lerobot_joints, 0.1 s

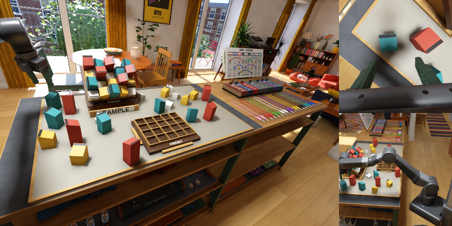R joints -38 58 37 -10 76 48, 701 366 171, 23 -5 -97, -15 -99 1, 72. Torso joints 488. Base. Camera 48 -226 515, 86 1 -51, 9 -99 14
{"j1.pos": -37.7, "j2.pos": 58.3, "j3.pos": 36.9, "j4.pos": -10.3, "j5.pos": 76.1, "j6.pos": 48.2, "grip.pos": 65, "t1.pos": 487.8, "forward.pos": 0.0, "left.pos": 0.0, "turn_left.pos": 0.0}

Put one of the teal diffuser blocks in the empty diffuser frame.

{"j1.pos": -36.6, "j2.pos": 64.2, "j3.pos": 28.8, "j4.pos": -10.9, "j5.pos": 76.9, "j6.pos": 47.6, "grip.pos": 65, "t1.pos": 487.8, "forward.pos": 0.0, "left.pos": 0.0, "turn_left.pos": 0.0}
